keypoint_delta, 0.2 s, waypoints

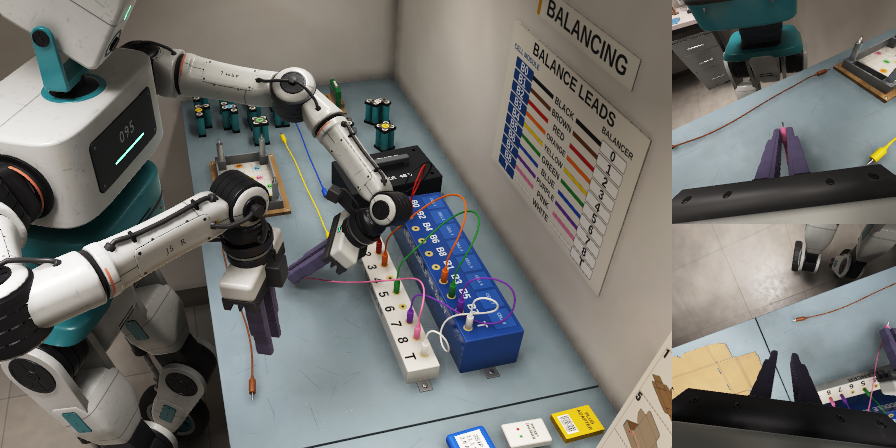R -100 789 705, 9 100 -2, 25 0 97, 24. L -79 943 1014, -69 71 12, 17 0 99, 11. Base. Camera 982, 0 63 78, 100 0 0

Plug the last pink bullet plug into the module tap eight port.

R500500500 L501484500496498489500498510
